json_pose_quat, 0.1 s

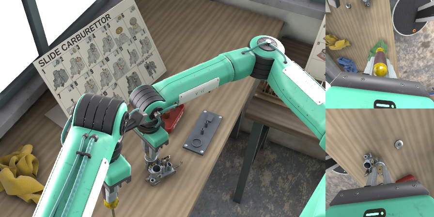R 580 -67 88, 0 0 -100, 98 -21 0, 18. L 480 185 335, 2 9 -100, -97 24 1, 31. Base. Camera 139 433 1053, 40 -51 -76, -79 -61 -1
{"right": {"position": [0.580, -0.067, 0.088], "rotation": [0.000, 0.777, 0.629, 0.000], "gripper": 0.018}, "left": {"position": [0.480, 0.185, 0.335], "rotation": [0.035, -0.614, 0.788, 0.032], "gripper": 0.031}, "base": [0.000, 0.000, 0.000]}

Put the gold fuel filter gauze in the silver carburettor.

{"right": {"position": [0.580, -0.068, 0.092], "rotation": [0.000, 0.777, 0.629, 0.001]}, "left": {"rotation": [0.035, -0.614, 0.788, 0.033], "gripper": 0.000}}
